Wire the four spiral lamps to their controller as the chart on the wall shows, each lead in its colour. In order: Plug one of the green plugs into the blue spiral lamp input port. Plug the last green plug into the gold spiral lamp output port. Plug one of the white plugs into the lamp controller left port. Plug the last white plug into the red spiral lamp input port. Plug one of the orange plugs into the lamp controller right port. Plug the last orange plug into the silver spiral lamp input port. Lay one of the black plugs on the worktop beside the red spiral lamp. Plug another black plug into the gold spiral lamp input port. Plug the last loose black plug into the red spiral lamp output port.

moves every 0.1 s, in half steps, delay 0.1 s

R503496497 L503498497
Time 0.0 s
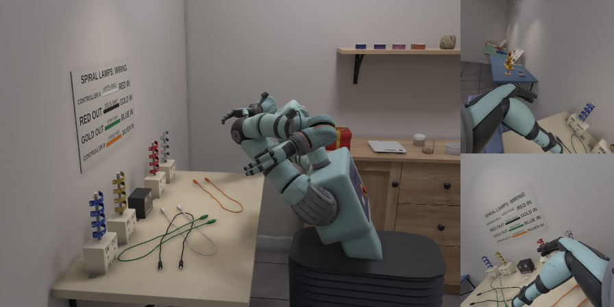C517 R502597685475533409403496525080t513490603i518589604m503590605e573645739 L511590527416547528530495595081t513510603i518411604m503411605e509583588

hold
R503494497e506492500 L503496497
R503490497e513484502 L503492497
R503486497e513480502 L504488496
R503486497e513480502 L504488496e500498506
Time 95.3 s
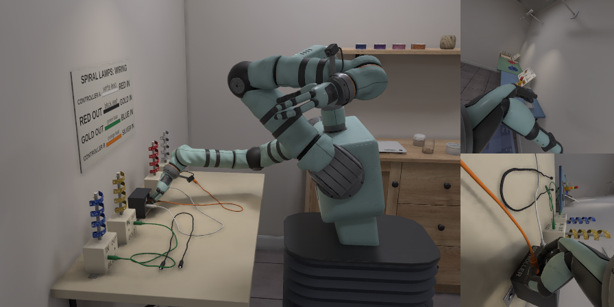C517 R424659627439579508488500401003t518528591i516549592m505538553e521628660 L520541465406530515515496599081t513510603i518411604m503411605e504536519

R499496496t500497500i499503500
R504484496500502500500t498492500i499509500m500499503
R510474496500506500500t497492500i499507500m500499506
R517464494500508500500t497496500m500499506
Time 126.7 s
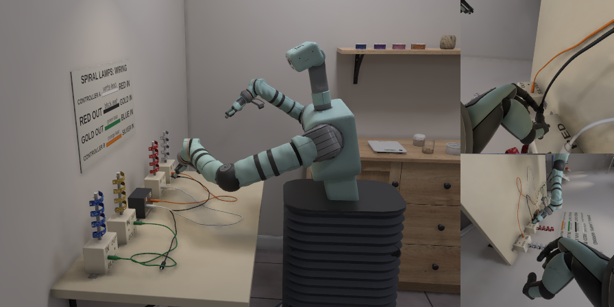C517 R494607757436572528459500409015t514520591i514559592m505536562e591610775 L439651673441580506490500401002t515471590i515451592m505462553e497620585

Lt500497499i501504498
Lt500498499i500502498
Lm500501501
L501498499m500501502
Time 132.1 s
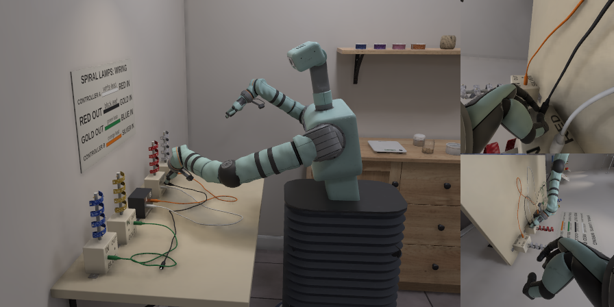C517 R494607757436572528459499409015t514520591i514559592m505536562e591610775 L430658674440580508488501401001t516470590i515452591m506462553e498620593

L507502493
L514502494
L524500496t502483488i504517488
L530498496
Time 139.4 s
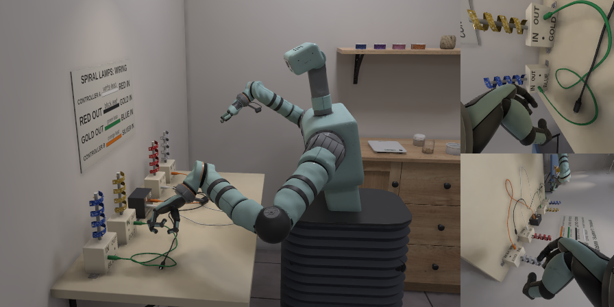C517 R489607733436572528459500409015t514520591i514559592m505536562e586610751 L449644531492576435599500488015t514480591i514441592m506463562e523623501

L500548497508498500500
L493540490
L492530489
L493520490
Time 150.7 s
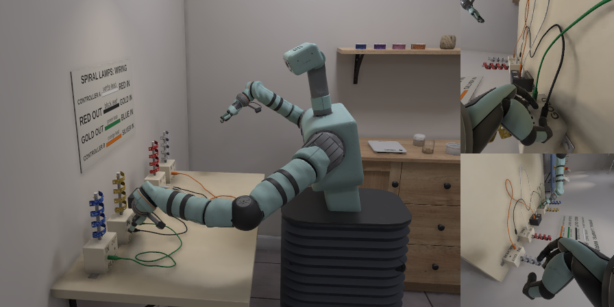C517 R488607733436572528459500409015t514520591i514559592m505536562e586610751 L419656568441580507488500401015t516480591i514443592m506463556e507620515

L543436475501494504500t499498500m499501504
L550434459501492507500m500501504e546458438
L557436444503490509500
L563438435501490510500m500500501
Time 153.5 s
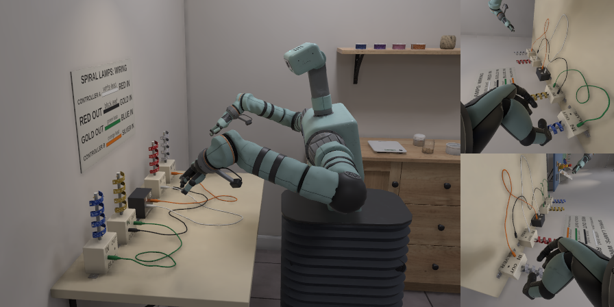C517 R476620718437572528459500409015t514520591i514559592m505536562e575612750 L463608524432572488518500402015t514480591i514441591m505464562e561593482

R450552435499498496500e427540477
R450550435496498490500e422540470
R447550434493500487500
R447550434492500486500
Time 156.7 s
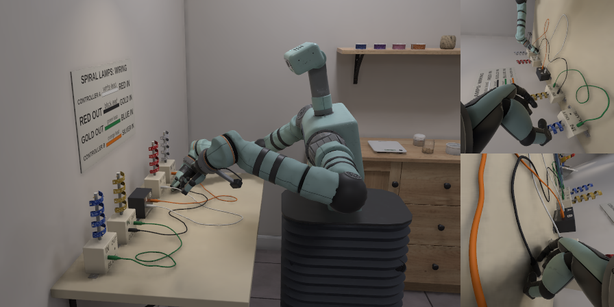C517 R439668680455587519461500408012t514522591i514557591m505536562e533635721 L463608524432572488518500402015t514480591i514441591m505464562e561593482

Ri501495500
Rt500502500i500495500
Ri500496501
Rt500503500i500496501
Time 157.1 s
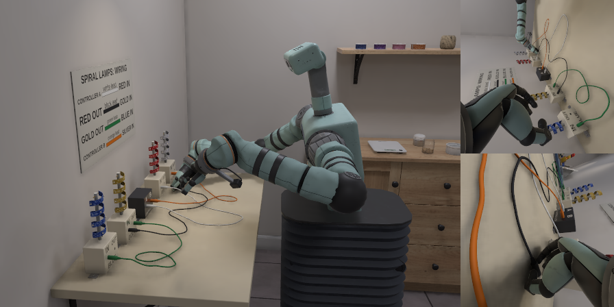C517 R439668680455587519461500408005t514525591i515551591m505536562e533635721 L463608524432572488518500402015t514480591i514441591m505464562e561593482

Rt501503500i501495500
Rt500499500i500497500
Rt501501499i501498499
Rt501503497i501497497m500500498
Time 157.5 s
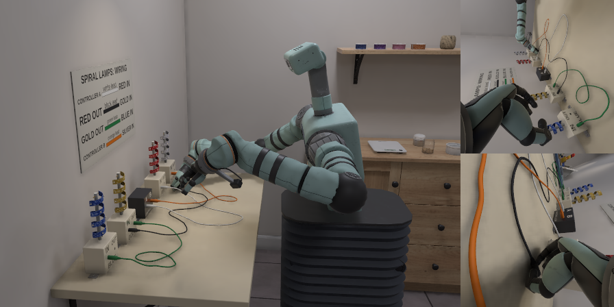C517 R439668680455587519461500408003t514527591i515548592m505536562e533635721 L463608524432572488518500402015t514480591i514441591m505464562e561593482

R501498504t501506497i501495497m500500497
R503486503e497502497
R504472501t500504499i500496499m500500497
R513456499t500502500i500498500m500500497
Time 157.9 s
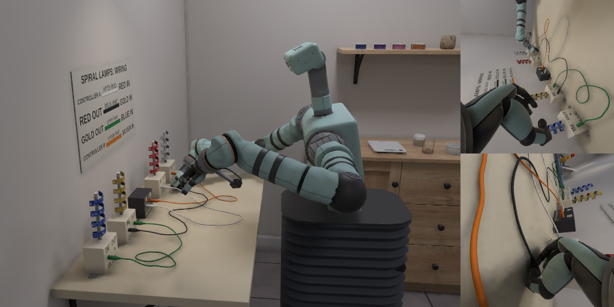C517 R439667681455588519461500408002t515527590i516547591m505536559e533636721 L463608524432572488518500402015t514480591i514441591m505464562e561593482

R520444497500496500500
R524444493500488500500t500503499m500501498
R526448489500480500500i500497498
R516458485500474500500t500504498i501496498m500501498
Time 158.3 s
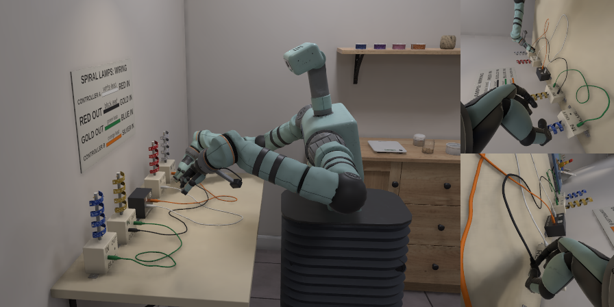C517 R443657680454587517465500406002t515527590i515547592m506537556e533632725 L463608524432572488518500402015t514480591i514441591m505464562e561593482

R503470483500472500500t501505498i501495497
R487486482499476499500t501504498i501496498m500500498
R475496480499482499500t500502499i500498499m500500499
R470502484500490500500t500503499m500500501
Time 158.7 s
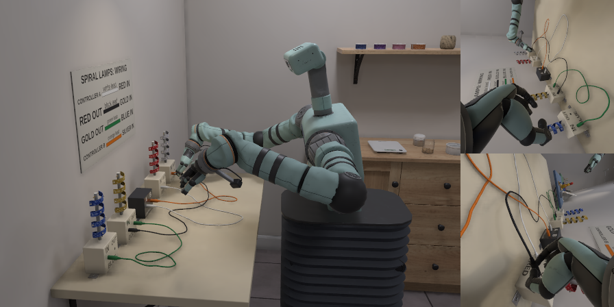C517 R443651676452587508483500401002t515527590i516547591m506537554e530628725 L463608524432572488518500402015t514480591i514441591m505464562e561593482

R476506490i500497499m500500501
R487502496t500504498i501496498
Rt500503499m500500499
Rt500502499i500498498m499500500
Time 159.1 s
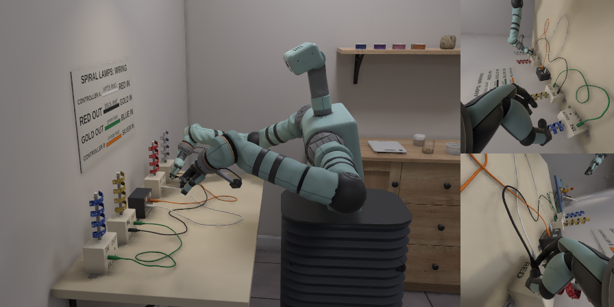C517 R437652673452588506488500401002t514527590i515547592m506537555e525627720 L463608524432572488518500402015t514480591i514441591m505464562e561593482

Ri500498499m500500501
hold
hold
hold
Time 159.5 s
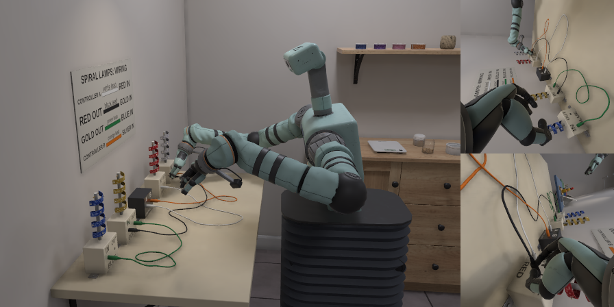C517 R437652673452587506487500401003t514527590i515548592m505537555e525627720 L463608524432572488518500402015t514480591i514441591m505464562e561593482

R501510501500498500500
R499522501
R496524501
R496522501
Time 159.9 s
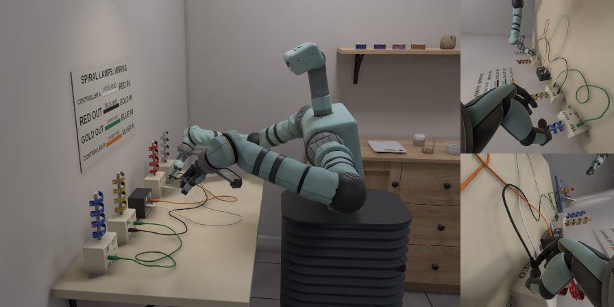C517 R437655673452588506488500401003t514527590i515548592m506537555e525628719 L463608524432572488518500402015t514480591i514441591m505464562e561593482

R497518503
R499512501
R497506503
R494500503
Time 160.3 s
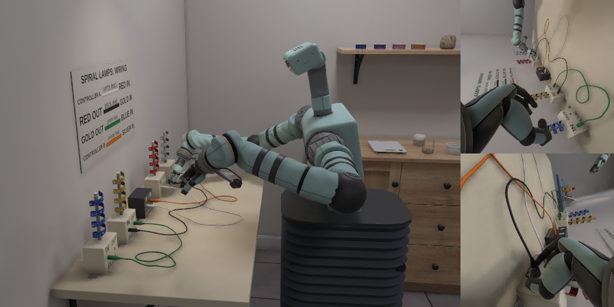C517 R436659673452588506488500401003t514527590i515548592m506537555e525630718 L463608524432572488518500402015t514480591i514441591m505464562e561593482

R493496501
R493496501
R496496501t501503499i501496498m500500501
R497496503
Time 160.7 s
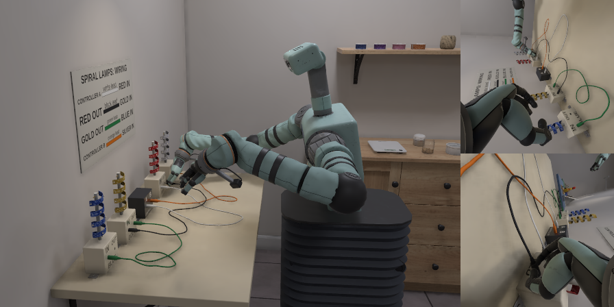C517 R434660673452588506488500401003t514527590i515548592m506537555e524630716 L463608524432572488518500402015t514480591i514441591m505464562e561593482

hold
R499498504
hold
Ri500497499
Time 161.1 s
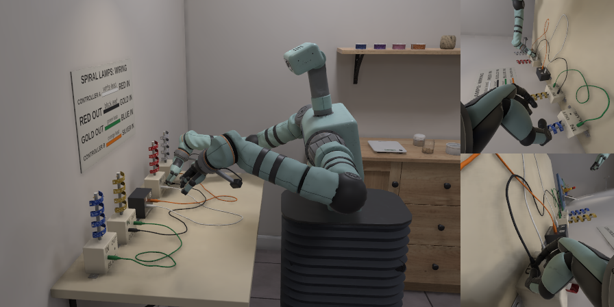C517 R433660673452588506488500401003t515527590i516547591m506537556e523629716 L463608524432572488518500402015t514480591i514441591m505464562e561593482

Rt499504499i500496498m500500499
R501496501t500505499
Rt500507498i501493497m500500498
R500496503t501512494i502489493m500500499
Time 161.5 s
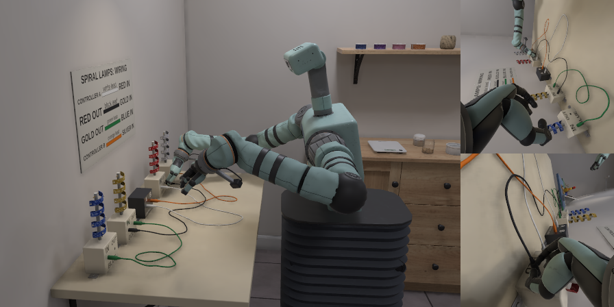C517 R433660673452588506488500401002t515527590i515547592m506537556e523629716 L463608524432572488518500402015t514480591i514441591m505464562e561593482

R497496506t502518490i504483488
R494496506t502519489i504483487m500500499
R493496504i503482487
R491496506m500500498
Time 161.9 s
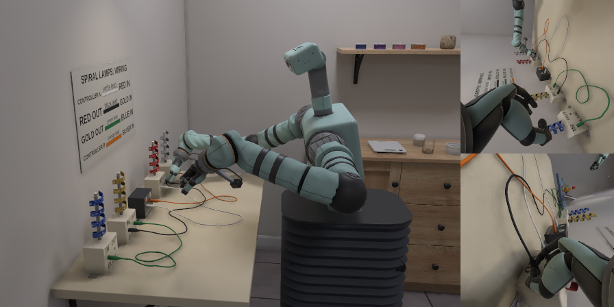C517 R433659674452588506488500401002t515528590i516547592m506537555e523629715 L463608524432572488518500402015t514480591i514441591m505464562e561593482

R490496507
R489496508
R489496508
R489496508
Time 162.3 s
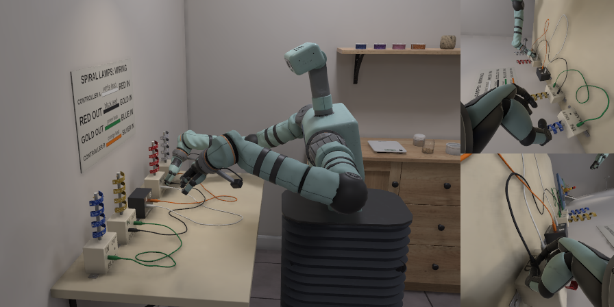C517 R432659674452588506489500401001t516528590i516548592m506537553e522629715 L464608523432572488518500402015t514480591i514441591m505464562e561593482

R489496508
R493496507
R493496507
hold
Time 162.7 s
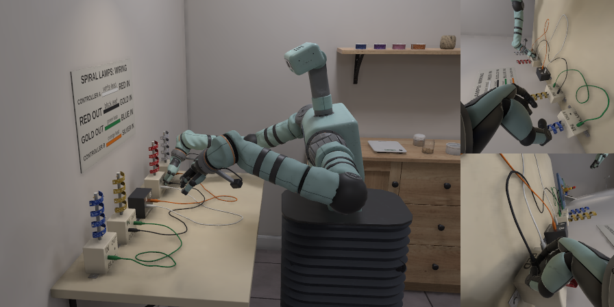C517 R430660674452588506489500401001t517529589i516548593m506537553e521628714 L464608523432572488518500402015t514480591i514441591m505464562e561593482

hold
R494496503t500509496i502489494
R497496500t499500500i500499500
R499496499499500501500t500499500i500501500
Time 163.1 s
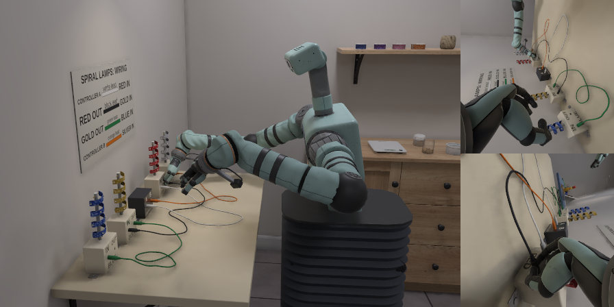C517 R430659674452588506488500401001t517529590i515548593m506537553e521628714 L463608524432572488518500402015t514480591i514441591m505464562e561593482

R501498499t500499500i500502500
R501498499t500498500i500503500
R503494500t500498500i500503500
R507484499t498492500i499509499m500499504
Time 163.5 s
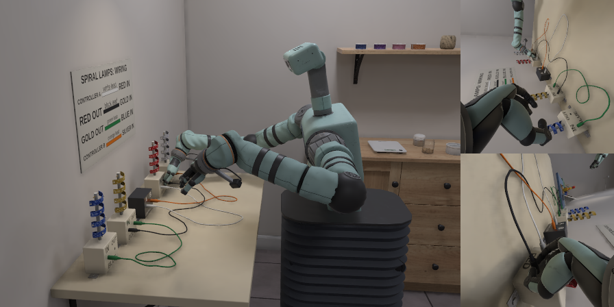C517 R430659674452587505489500401005t517526590i515550593m506537553e521628714 L463608524432572488518500402015t514480591i514441591m505464562e561593482

R513474499t497490501m500499506
R520464500t498494501i499506499m500499507
R527456499t498500501m500500505
R537450497501500504500t499502500m500500504
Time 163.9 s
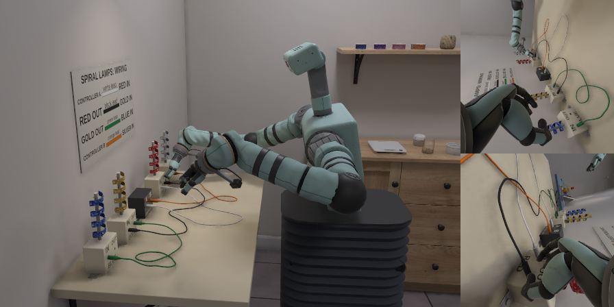C517 R433653673451587506488500401017t515518591i514558592m506536559e522627716 L463608524432572488518500402015t514480591i514441591m505464562e561593482

R548446498501500510500
R562450498501500516500
R572460496501500518500
R569464496500498514500e545510534
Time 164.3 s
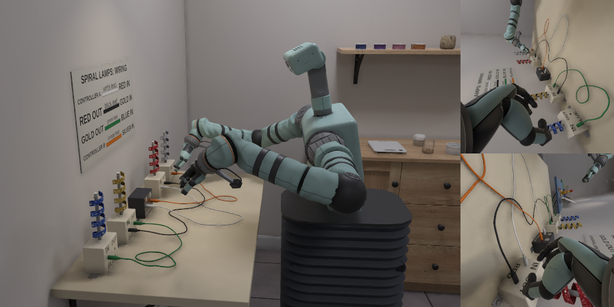C517 R444643672444582507488501401015t514519590i514559592m506536562e529626725 L463608524432572488518500402015t514480591i514441591m505464562e561593482

R559468498499498507500
R547474499500500503500
R535478499
R521486499
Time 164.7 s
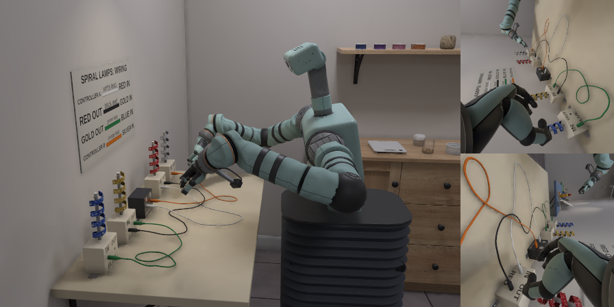C517 R456637672439579507488500401015t514519590i514559592m506536562e537626732 L463608524432572488518500402015t514480591i514441591m505464562e561593482

hold
hold
hold
R518490499500500503500t499495500i499506500
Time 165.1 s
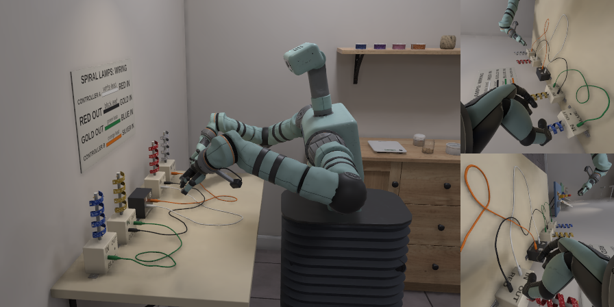C517 R458636671439579507488500401015t514519590i514559592m506536562e538625733 L463608524432572488518500402015t514480591i514441591m505464562e561593482

R534484497500500506500t498489501i498511501
R540480498500500506500t499486507i499516507
R538482496501498504500t500485511i499517513
R538482496501498504500t500484511i500514511
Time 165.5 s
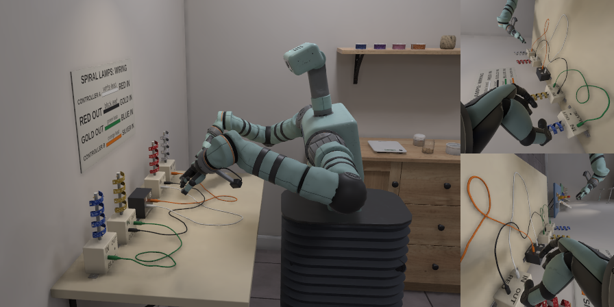C517 R464632671436577507488500401034t513508595i513573597m506536562e542625736 L463608524432572488518500402015t514480591i514441591m505464562e561593482

R538482496500500503500t502485506i501513504
R538482496499500504500t501490502
R538482496500500506500t500496500e517500509
R537482497501500504500t499498500e517498509
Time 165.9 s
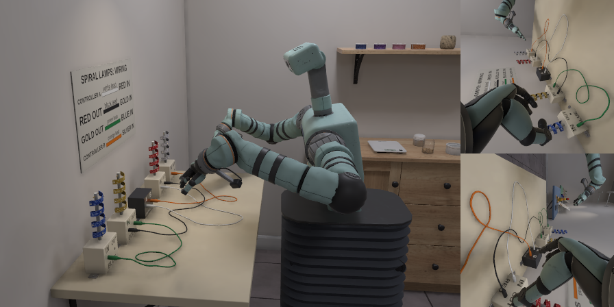C517 R472629670434574507488500401059t514491603i513589604m506536562e546623739 L463608524432572488518500402015t514480591i514441591m505464562e561593482

R537482497500500503500e515494510
R534484497500500503500
R528486497500500503500
R516490499
